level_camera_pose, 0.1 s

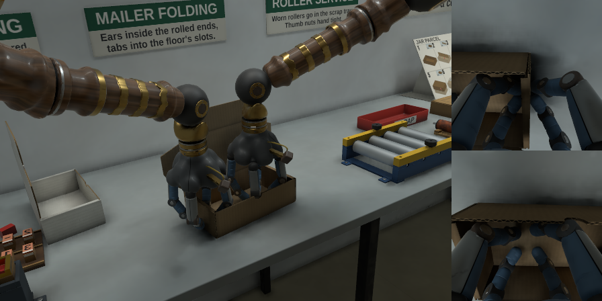R 43 461 821, -2 100 3, -99 -2 15, 33, tips 0 -26 179, 28 -8 179, 0 26 179, -26 0 179. L -91 462 730, -1 100 10, -18 10 -98, 19, tips 0 21 174, 19 -1 172, 3 -17 173, -19 2 173. Base. Camera 1283, -3 38 93, 100 8 0
R511615455498600503401498515033t500500500i500500500m500500500r500500500 L477616433499600510482510402019t500500500i500500500m500500500r500500500 B500500500

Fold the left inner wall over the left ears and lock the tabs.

R511619455497600504401496514035t500498502i508496503 L477616433499600510482510402022t500502500r498499500
